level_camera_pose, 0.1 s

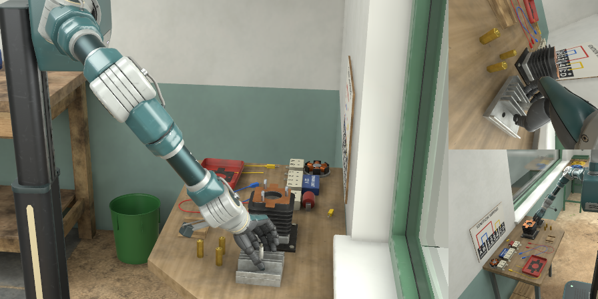R 87 790 1368, 48 88 -6, 15 -1 99, 42, tips 15 20 124, 21 76 125, 4 76 125, -13 72 121, -27 73 109. Base. Camera 829, 0 36 93, 100 0 0
R522698592548588494515499599042t500500500i500500500m500500500r500500500l500500500 B500500500

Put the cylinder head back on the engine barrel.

R522696592547588493515500599027t505540485i499475493m501488497r501495499l500499500
